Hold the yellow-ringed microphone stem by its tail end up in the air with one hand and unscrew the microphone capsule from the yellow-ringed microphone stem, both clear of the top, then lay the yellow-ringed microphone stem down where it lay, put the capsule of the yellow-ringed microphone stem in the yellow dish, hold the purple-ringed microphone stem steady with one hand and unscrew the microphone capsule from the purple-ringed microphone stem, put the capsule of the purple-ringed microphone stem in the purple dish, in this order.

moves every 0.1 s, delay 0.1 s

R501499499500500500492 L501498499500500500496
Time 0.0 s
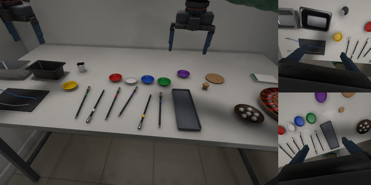C539 R545559382500600500597500477110e651522316 L389557400500600500597500478110e321533297

R498502498 L504498498501500499500
R493509498500500500469 L509499497502500497486
R484520498 L517501495504500494500
R475531498500501500469 L527503494506500490486
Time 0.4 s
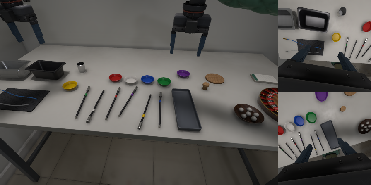C539 R541564382500600500597500477079e649524318 L393558399505600503597496478093e321534296

R469540498 L534505493508500487500
R467542498501502500477e477519523 L537504493509500485486
R467543498e477519522 L539503492510500484500
R466543497501501501495e475520522 L540503491510500484486
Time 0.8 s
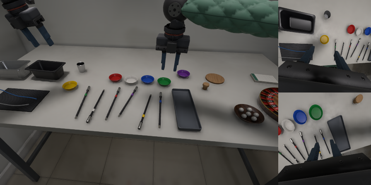C539 R527582381501600500597499475035e640532326 L408561396525596516595479476065e319541292

R468544497500501501500 L540503491509500484500
R473541498 L539502492509500484487
R480540499 L540502491510500484500
R489536499 L540502491510500484493
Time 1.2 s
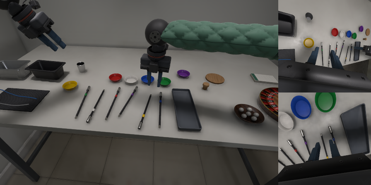C539 R515601381500600500597500474031e632541334 L425562394545584529588462472038e317547288

R496528498 L540502491510500484500
R499518498e497510503 L539502491510500484500
R500509499 L537501491509500485500
L535501491509501486500
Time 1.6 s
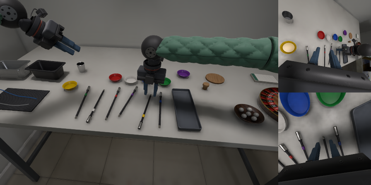C539 R513611381500600500597500474031e631545335 L442564391562567540578448466031e316551286

R501499499500501500500 L528501493507501488500
L519500495505500492500
L510499497503500495500
hold
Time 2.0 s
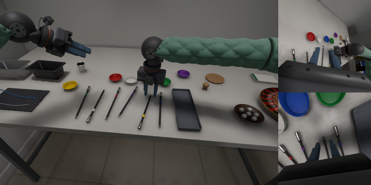C539 R513611381500600500596500473031e631546335 L450565389570556544571441461031e315552285

hold
L501498498
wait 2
R501497498 L502497498
hold
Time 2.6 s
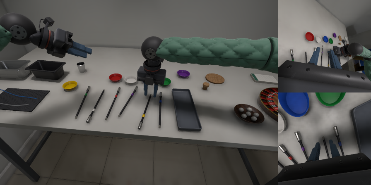C539 R513611381500600500596500473031e631545335 L451565389571555544571441461031e315553285

L502497498
hold
hold
R501500499501500500497
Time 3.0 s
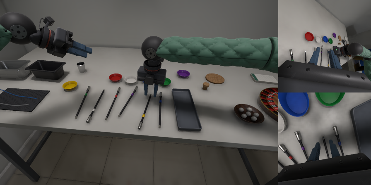C539 R513611380500600500596500473031e631545335 L451564389571555544571441461031e316552285

R501503499
R500506499
R500508499500500500493
R500507499
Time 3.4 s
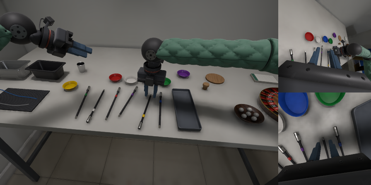C539 R513613380500600501596500474021e631547335 L451564389571555544571441461031e316552285

R500505499
hold
hold
R501498499500500500479
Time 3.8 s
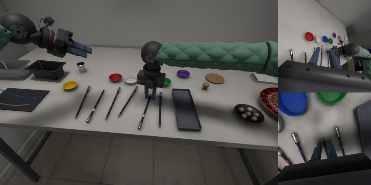C539 R513615380500600500596500473021e631548335 L451564389571555544571441461031e316552285

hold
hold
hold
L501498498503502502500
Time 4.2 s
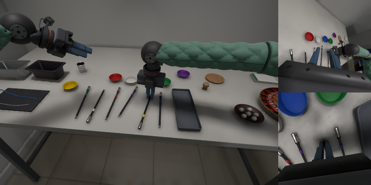C539 R513615381500600500596500473007e631548335 L451564389571555544571441461031e316552285

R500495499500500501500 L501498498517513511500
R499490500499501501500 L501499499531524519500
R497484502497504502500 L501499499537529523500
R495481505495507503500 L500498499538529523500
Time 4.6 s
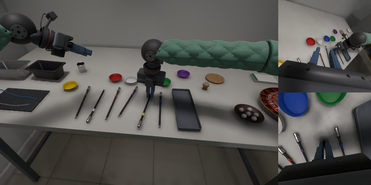C539 R512612381499600498596501471007e630547335 L451564389571555544563479425031e316552286

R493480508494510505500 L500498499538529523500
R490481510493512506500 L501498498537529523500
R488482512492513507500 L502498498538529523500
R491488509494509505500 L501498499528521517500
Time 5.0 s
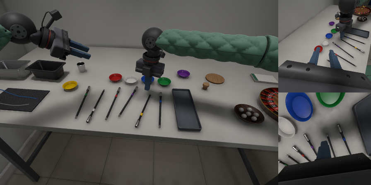C539 R508604386489599488589504455000e628548337 L451564388571555544521544413031e316552285

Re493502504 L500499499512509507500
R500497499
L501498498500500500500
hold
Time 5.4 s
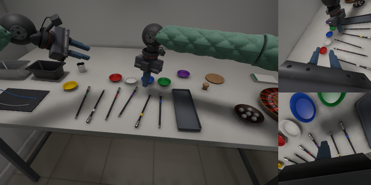C539 R507603387487598487588505452000e627548337 L451565388571555544511554416031e316553285

hold
R502500498501499499510
R504502496503497498518
R507506493505493496500
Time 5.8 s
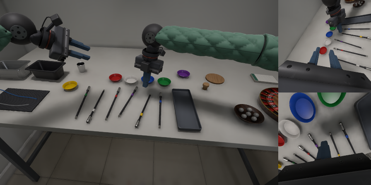C539 R508603386489599488589504454014e628547337 L451565389571555544511554416031e316553285

R510509490507491494514
R510511490508491494500
R509512491507492495500
R506510494504494497500
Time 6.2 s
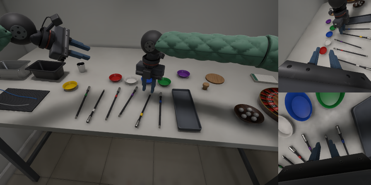C539 R512609383498600498594501466028e630546336 L451564389571555544511554416031e316553285

R504506497502497498500
R502503498
hold
R501499499
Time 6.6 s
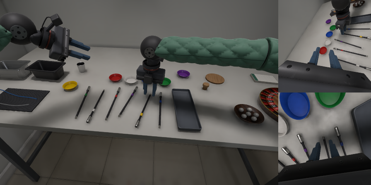C539 R513611382500600500595500469028e630546336 L451564389571555544511554416031e316553285

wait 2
R500500499
R500503499500500500494
R501507499
R501509499500500500492
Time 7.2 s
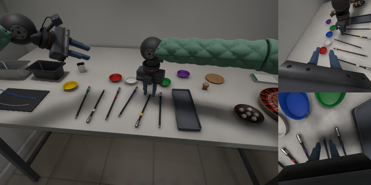C539 R513613382500600500595500469023e630548336 L451564389571555544511554416031e316553285

R501507499
R500504499
hold
hold
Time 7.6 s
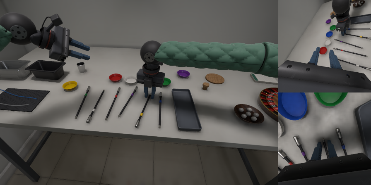C539 R513615382500600500595500469020e630549336 L451564389571555544511554416031e315553285

R500499499500500500480
hold
R501499499
hold
L501498499503502502500
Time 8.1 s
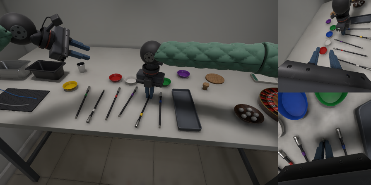C539 R513615382500600500595500469007e630549336 L451565389571555544511554416031e316552285

R501495500 L501498498515512509500
R499489501499501501500e496495502 L501498498528522517500
R496482503497505503500 L500498499535526521500
R492478506494509505500 L500498499535527521500
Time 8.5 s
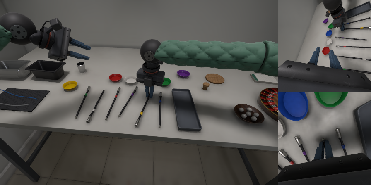C539 R512612383499600498594500467007e629547336 L451564389571555544483574436031e315553285

R489477510492512507500 L501499498536528522500
R487479513491514508500 L501499498536527522500
R485481516490515508500 L501498499536527522500
R484482518490514508500 L501498499536527522500
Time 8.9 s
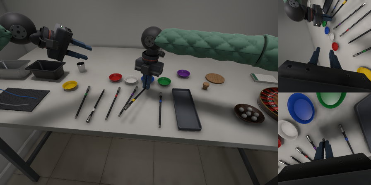C539 R507603388488598487586504450007e626549338 L451564388571555545441580495031e316553285

R482484520490514508500 L501498499536528522500
R480486521491515508500 L501498498533525520500
R479488524490515509500e479512510 L501498498521516513500
R478490526490515509500
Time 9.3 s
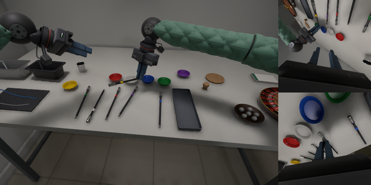C539 R498597397472593477572504431007e618552342 L451564388571555545430546554031e316552285

R478492527491514508500 L501498499501501500500
R478494526492513507500
R484494520494510506500
R490495512497507504500 L501498498
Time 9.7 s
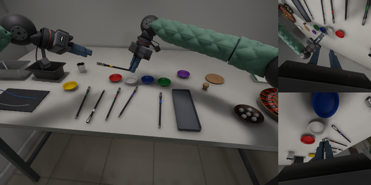C539 R489595409457586471557500418007e609558345 L451565388571555544430544557031e316553285

R496497504499503502500
hold
hold
hold
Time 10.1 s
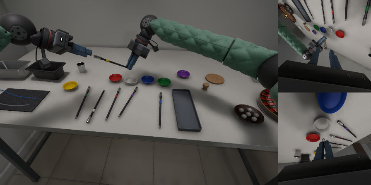C539 R487595411454584471553500415007e609559345 L451565388571555545430544557031e316553285

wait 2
L504501501500500500497
L507503503500500500492
R501498499 L511507506
L514510508
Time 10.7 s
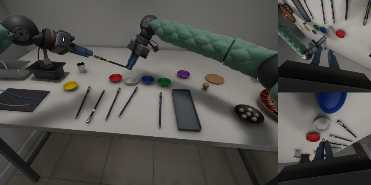C539 R487595411454584471553500415007e609559345 L453566390571555544430544557023e317551288

L513509507
L509506504
hold
L501499499500500500497
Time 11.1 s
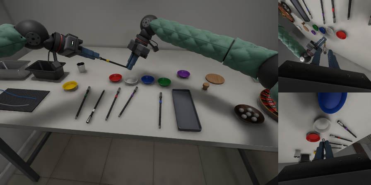C539 R487595411454584471553500415007e608558345 L457570393571555544431544557023e318549292

hold
hold
L501499499500500501479
hold
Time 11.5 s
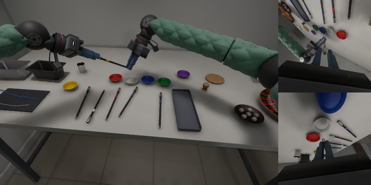C539 R487595411454584471553500415007e609559345 L457570393571555544431544557012e318549292

hold
L501498498492493495500
L501498498477481485500
L501498499465473479500e502495503
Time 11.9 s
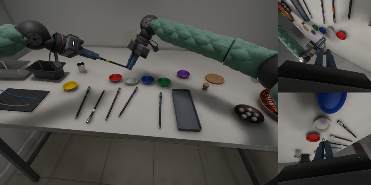C539 R487595411454584471554500416007e608558345 L457570393571555545429554546011e318549292

L501498499462471477500
L501497499459468475500
L501498499461469476500
L501499498461470476500
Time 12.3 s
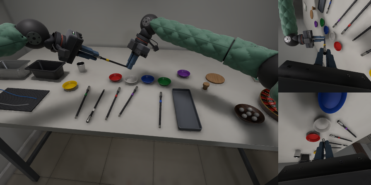C539 R487594411454584471553500415007e609558345 L457570393571555545450583476011e318548292

L501498499461470476500
L501498499461470476500
L501498499461470476500
L501498498461469476500e502495503
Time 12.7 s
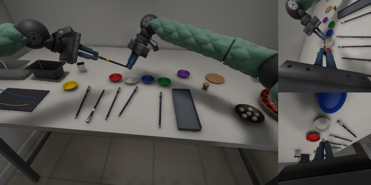C539 R487594411454584471553500415007e609558345 L457570393571555545504560420011e318548292

L501498498461470476500
L501498498461470476500
L501499499461470476500
L500498499461470476500
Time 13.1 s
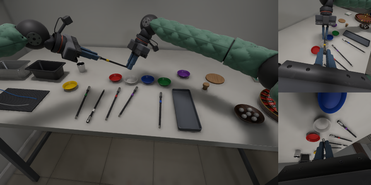C539 R487594411454584471553500415007e609558345 L457570393570555545555497417011e318548292

L501498499461470476500
L501498498460469476500
L501498498461470476500
L501498498461470476500
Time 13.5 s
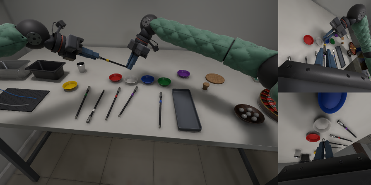C539 R487594411454584471553500415007e609558345 L457570393570555545570437468011e318548292

L500498499460469476500e502494503
L500498499461470476500
L501497498461469475500
L501498498460469475500
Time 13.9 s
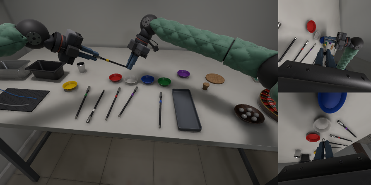C539 R487594411454584471553500415007e609558345 L457570393571555544539417540011e318547292

L500498498460469476500
L500498498462470476500
L501498498461469475500
L500497498468475480500
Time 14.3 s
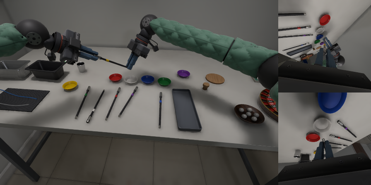C539 R487594411454584471553500415007e608558345 L457570393571555545481453587011e318548292

L500497499484488490500
L501498499
hold
hold
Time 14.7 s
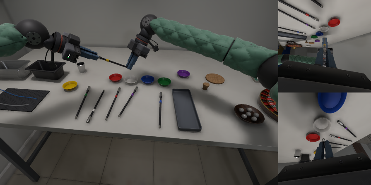C539 R487594411454584471553500415007e609558345 L457570393571555544462477589011e318548292

L499497497
hold
L499497497
hold
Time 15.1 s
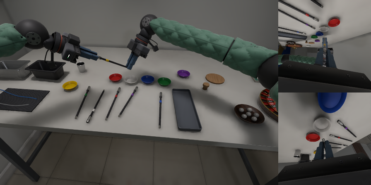C539 R486594411454584471553500415007e608558345 L457570392571555545462476589011e318548292

hold
L501498499500500500510
L503499500500500500509
hold
L502499499503502502500
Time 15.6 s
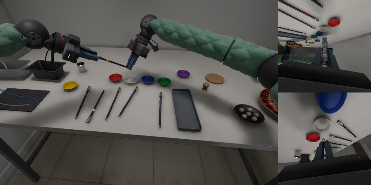C539 R487594411454584471553500415007e609558345 L457570393571555545462477589020e318548292

L501499499516512510500
L501499498530524518500
L501498498537529523500e502495503
L501498499538529523500
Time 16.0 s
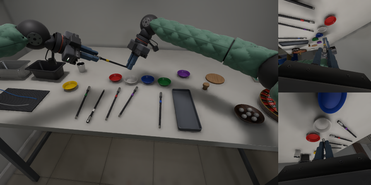C539 R487594411454584471553500415007e609558345 L457570393571555544491445583020e318547292

L501497499538529523500
L500500499537529523500
L501498499537529523500
L501498498538529524500
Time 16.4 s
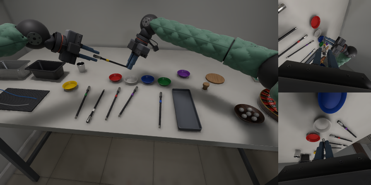C539 R487594411454584471553500415007e608558345 L457570393571555544544417534020e318547292

L501498498538529523500
L501498499539530523500
L501499499537529523500
L501498499538529524500
